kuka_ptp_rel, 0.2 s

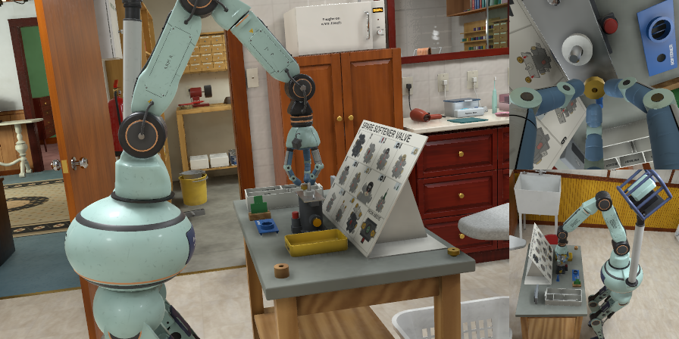R joints 1 15 120 1 38 -128, 394 -3 132, -1 1 -100, -60 80 1, 24, tips 0 -20 146, 17 10 147, -17 10 147. Torso joints 278. Base. Camera 99 -1384 449, 11 97 -19, 99 -13 -9

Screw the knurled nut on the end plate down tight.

PTP_REL {A1 0.08, A2 0.50, A3 0.21, A4 0.34, A5 -0.81, A6 -24.60}
GRIP(24.4)
